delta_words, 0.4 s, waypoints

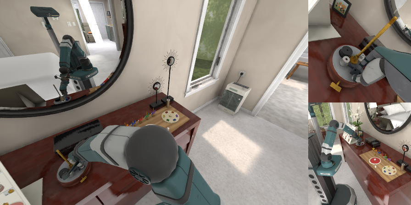R -382 616 269, -6 99 -9, -84 0 55, 8, tips 15 30 124, 15 63 126, 7 44 68. Base. Camera 675, 0 60 80, 100 0 0

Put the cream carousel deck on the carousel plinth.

R up 2 tipaway 0 open 2t500496500i500504500m500500506 B500500500
